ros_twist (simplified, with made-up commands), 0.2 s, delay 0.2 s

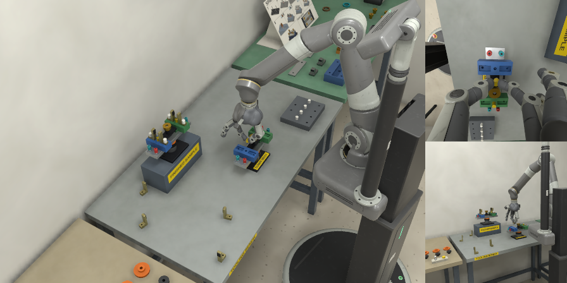R 464 164 171, 5 0 -100, 98 18 4, 6, tips 0 -16 175, 30 94 176, 0 13 177, -30 103 174. Base. Camera -455 1213 1494, 53 -49 -69, -72 -69 -6

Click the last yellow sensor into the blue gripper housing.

twist: {linear: {x: 0.001, y: 0.009, z: -0.017}, angular: {x: 0.00, y: -0.01, z: 0.02}}
gripper: {position: 0.000}
thumb: {thumb_x: 0.000, thumb_y: 0.000, thumb_z: 0.000}
index: {index_x: 0.000, index_y: 0.000, index_z: 0.000}
middle: {middle_x: 0.000, middle_y: 0.000, middle_z: 0.000}
ring: {ring_x: 0.000, ring_y: 0.000, ring_z: 0.000}
cmd_vel: {linear: {x: 0.000, y: 0.000}, angular: {z: 0.00}}
